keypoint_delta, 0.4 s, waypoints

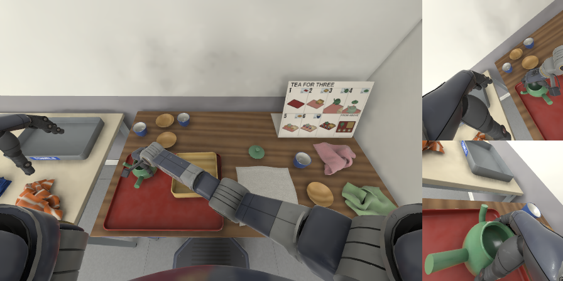R -316 677 334, -11 99 -6, -75 -5 66, 96, tips 14 -16 122, 21 105 124, 4 104 125, -12 100 123, -27 99 105. L -416 336 214, 0 100 0, 0 0 -100, 96, tips 15 12 123, 21 -106 124, 4 -106 125, -13 -107 122, -28 -104 102. Base. Head 0 54. Camera 730, 0 81 58, 100 0 0

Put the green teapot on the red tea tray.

R500499500500501500500500500t500499500i500501500m500501500r500501500l500501499 L500500499500500501500499501 B500500500
